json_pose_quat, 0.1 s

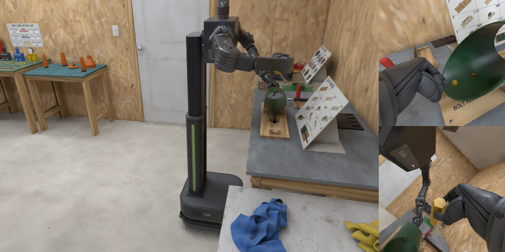R 345 -167 1238, -7 72 -69, -13 68 72, 12, tips 13 24 104, 12 59 105, 5 38 52, -9 36 47, -19 36 42. L 378 159 966, 1 -50 -87, -100 3 -3, 0, tips 17 -37 68, 15 -40 104, 5 -36 63, -9 -34 55, -19 -32 50. Base. Camera 270 -1672 1595, -23 87 -43, 97 24 -3
{"right": {"position": [0.345, -0.167, 1.238], "rotation": [0.007, 0.077, -0.915, -0.395], "gripper": 0.012, "thumb": [0.013, 0.024, 0.104], "index": [0.012, 0.059, 0.105], "middle": [0.005, 0.038, 0.052], "ring": [-0.009, 0.036, 0.047], "little": [-0.019, 0.036, 0.042]}, "left": {"position": [0.378, 0.159, 0.966], "rotation": [0.175, 0.671, -0.695, 0.190], "gripper": 0.000, "thumb": [0.017, -0.037, 0.068], "index": [0.015, -0.040, 0.104], "middle": [0.005, -0.036, 0.063], "ring": [-0.009, -0.034, 0.055], "little": [-0.019, -0.032, 0.050]}, "base": [0.000, 0.000, 0.000]}

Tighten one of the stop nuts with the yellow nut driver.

{"right": {"position": [0.347, -0.114, 1.252], "rotation": [0.085, 0.114, -0.923, -0.358], "gripper": 0.000, "thumb": [0.015, 0.062, 0.083], "index": [0.020, 0.016, 0.079], "ring": [-0.009, 0.036, 0.046], "little": [-0.018, 0.036, 0.042]}, "left": {"rotation": [0.176, 0.671, -0.695, 0.190], "index": [0.015, -0.040, 0.105]}}
